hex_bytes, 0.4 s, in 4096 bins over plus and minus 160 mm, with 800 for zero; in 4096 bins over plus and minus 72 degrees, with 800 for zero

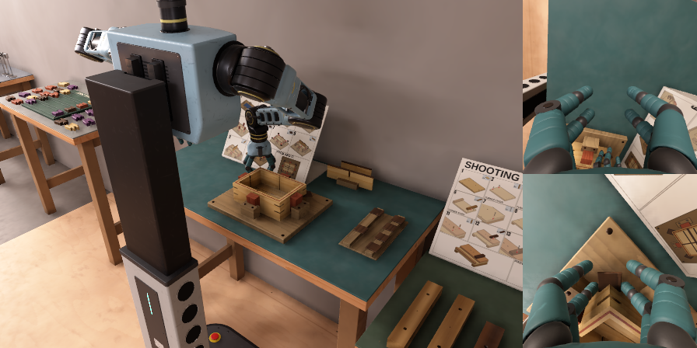R -32 725 1303, 0 100 0, 100 0 8, 44, tips 19 -30 131, 19 30 131, -19 23 134, -19 -24 133. L -292 631 1423, 0 100 0, 42 0 91, 44, tips 19 30 131, 19 -30 131, -19 -30 131, -19 30 131. Base. Camera 781, -2 49 87, 100 4 0

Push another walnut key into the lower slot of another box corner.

83280174D8008008009BB80080D8008007EF80080087C7E78007837E78008008008008008009A5800800800800800800800800800800800800800800800
